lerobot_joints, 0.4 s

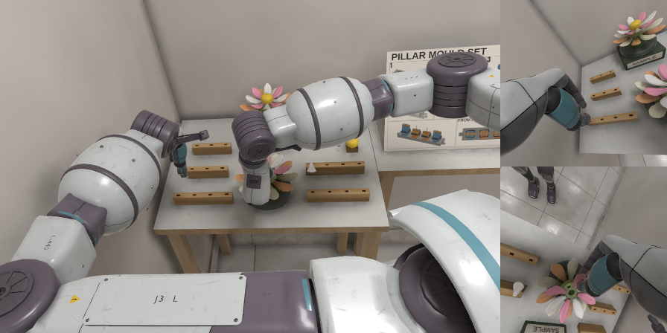R joints 93 -4 -92 86 67 -84 -62, 599 284 113, 67 -21 -71, -60 41 -69, 4, tips 21 40 153, 24 76 155, 9 53 91. L joints 108 78 -104 106 -115 47 -141, 683 480 170, 0 0 -100, -100 0 0, 5, tips 21 -40 153, 24 -76 155, 8 -55 93. Torso joints 526. Base. Camera -100 410 928, 68 -10 -72, -25 -96 -11
{"right_j1.pos": 92.7, "right_j2.pos": -4.5, "right_j3.pos": -92.2, "right_j4.pos": 85.6, "right_j5.pos": 66.6, "right_j6.pos": -83.7, "right_j7.pos": -61.8, "right_grip.pos": 3, "right_thumb_x.pos": 21.3, "right_thumb_y.pos": 39.9, "right_thumb_z.pos": 153.3, "right_index_x.pos": 23.6, "right_index_y.pos": 76.2, "right_index_z.pos": 155.3, "right_middle_x.pos": 8.6, "right_middle_y.pos": 52.6, "right_middle_z.pos": 90.7, "left_j1.pos": 108.2, "left_j2.pos": 78.3, "left_j3.pos": -104.3, "left_j4.pos": 105.9, "left_j5.pos": -115.3, "left_j6.pos": 46.8, "left_j7.pos": -141.3, "left_grip.pos": 5, "left_thumb_x.pos": 21.2, "left_thumb_y.pos": -39.5, "left_thumb_z.pos": 153.1, "left_index_x.pos": 23.6, "left_index_y.pos": -76.2, "left_index_z.pos": 154.8, "left_middle_x.pos": 8.3, "left_middle_y.pos": -54.6, "left_middle_z.pos": 93.1, "t1.pos": 526.3, "forward.pos": 0.0, "left.pos": 0.0, "turn_left.pos": 0.0}

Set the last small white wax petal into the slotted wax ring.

{"right_j1.pos": 93.7, "right_j2.pos": -2.4, "right_j3.pos": -91.8, "right_j4.pos": 90.6, "right_j5.pos": 66.5, "right_j6.pos": -85.6, "right_j7.pos": -59.3, "right_grip.pos": 4, "right_thumb_x.pos": 21.3, "right_thumb_y.pos": 39.7, "right_thumb_z.pos": 153.4, "right_index_x.pos": 23.5, "right_index_y.pos": 76.3, "right_index_z.pos": 155.2, "right_middle_x.pos": 8.6, "right_middle_y.pos": 53.9, "right_middle_z.pos": 92.8, "left_j1.pos": 108.2, "left_j2.pos": 78.2, "left_j3.pos": -104.3, "left_j4.pos": 105.9, "left_j5.pos": -115.4, "left_j6.pos": 46.9, "left_j7.pos": -141.1, "left_grip.pos": 4, "left_thumb_x.pos": 21.1, "left_thumb_y.pos": -39.6, "left_thumb_z.pos": 153.1, "left_index_x.pos": 24.2, "left_index_y.pos": -75.4, "left_index_z.pos": 154.9, "left_middle_x.pos": 8.0, "left_middle_y.pos": -53.8, "left_middle_z.pos": 92.5, "t1.pos": 526.4, "forward.pos": 0.1, "left.pos": -0.1, "turn_left.pos": 0.0}
